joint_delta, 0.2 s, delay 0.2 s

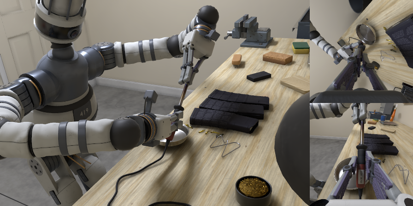R joints 119 47 78 82 -14 -57 97, 482 -66 82, -2 94 -34, 100 4 5, 20. L joints 107 36 125 82 -63 -82 -163, 473 54 151, 3 -79 -61, 59 51 -63, 4. Torso joints 401. Camera 853 -731 499, -48 76 -43, 86 50 -9

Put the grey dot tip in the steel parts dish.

R507525500546486551491480 L532508457499529521896496
